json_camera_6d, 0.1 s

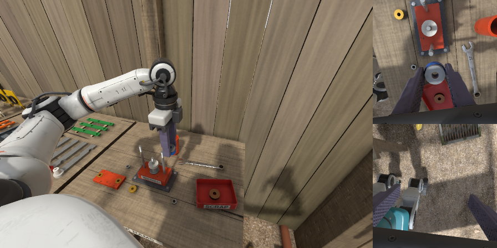R 354 200 34, 0 83 56, 77 36 -53, 128. L -57 85 519, 0 83 56, 32 -53 79, 39. Base. Camera 546, 0 -83 -56
{"right": {"position": [0.354, 0.200, 0.034], "rotation": [0.638, -0.431, 0.638, 0.770, 0.357, -0.528], "gripper": 0.128}, "left": {"position": [-0.057, 0.085, 0.519], "rotation": [-0.948, -0.174, 0.266, 0.318, -0.530, 0.786], "gripper": 0.039}, "base": [0.000, 0.000, 0.000]}

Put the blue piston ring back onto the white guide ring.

{"right": {"position": [0.354, 0.200, 0.034], "rotation": [0.638, -0.432, 0.638, 0.770, 0.357, -0.528], "gripper": 0.128}, "left": {"position": [-0.083, 0.067, 0.517], "rotation": [-0.948, -0.176, 0.265, 0.318, -0.528, 0.787], "gripper": 0.035}, "base": [0.000, 0.000, 0.000]}
